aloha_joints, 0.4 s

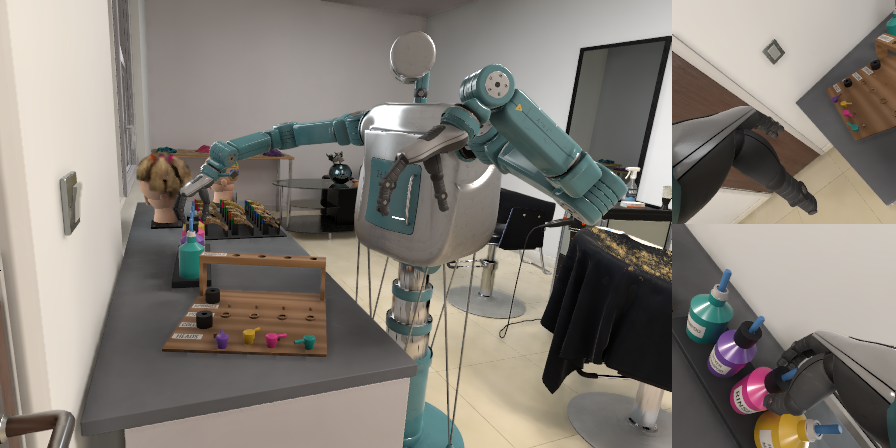R joints 72 71 -80 90 64 -46 31, 536 -442 144, -1 -1 -100, 100 -4 -1, 44, tips 15 17 124, 24 76 125, 6 76 125. L joints 39 69 -4 117 77 -91 14, 438 381 339, 0 0 -100, -97 26 0, 96, tips 15 12 123, 21 -106 124, 4 -106 125. Torso joints 365. Base. Camera 976 883 476, -58 -78 -24, -81 59 6
[0.689, 1.197, -0.067, 2.035, 1.335, -1.588, 0.252, 1.00, 0.015, 0.012, 0.123, 0.021, -0.106, 0.124, 0.004, -0.106, 0.125, 1.254, 1.236, -1.394, 1.579, 1.113, -0.798, 0.539, 0.46, 0.015, 0.017, 0.124, 0.024, 0.076, 0.125, 0.006, 0.076, 0.125, 0.365, 0.000, 0.000, 0.000]

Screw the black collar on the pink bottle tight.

[0.690, 1.197, -0.068, 2.034, 1.335, -1.588, 0.252, 1.00, 0.015, 0.012, 0.123, 0.021, -0.106, 0.124, 0.004, -0.106, 0.125, 1.225, 1.170, -1.300, 1.281, 1.798, -0.845, -0.607, 0.46, 0.015, 0.017, 0.124, 0.024, 0.077, 0.125, 0.006, 0.077, 0.125, 0.365, 0.000, 0.000, 0.000]
